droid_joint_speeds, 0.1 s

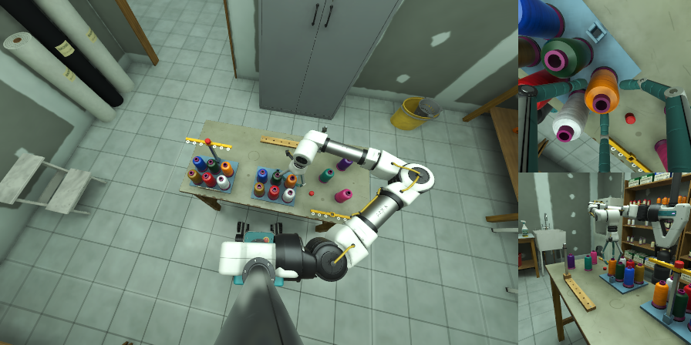R joints 103 55 -106 120 -88 81 -33, 401 -170 107, -2 1 -100, 12 -99 -1, 60, tips 0 -38 199, 29 17 199, -33 19 200. Torso joints 333. Base. Camera 75 -6 1033, 36 2 -93, 3 -100 0

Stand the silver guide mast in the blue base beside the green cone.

[0.05, 0.01, 0.04, 0.01, 0.06, 0.06, -0.01, 0.63, 0.000, 0.015, 0.000, 0.005, 0.003, 0.010, 0.000, 0.000, 0.000, 0.000, 0.000, 0.000, 0.00]
